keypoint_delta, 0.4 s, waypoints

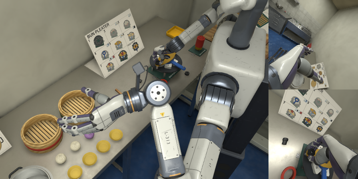R 195 1088 1233, 0 100 0, -59 0 81, 22, tips 15 27 124, 24 63 125, 6 63 125, -10 43 56, -22 41 51. L -136 553 439, -90 22 37, 37 -4 93, 96, tips 15 12 123, 21 -106 124, 4 -106 125, -13 -107 122, -28 -104 102. Base. Camera 1220, 3 74 67, 100 -4 0

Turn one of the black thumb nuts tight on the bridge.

R500500500470501508532501493t502514497i499492498m500496499r500500500l501499501 L500500501 B500500500
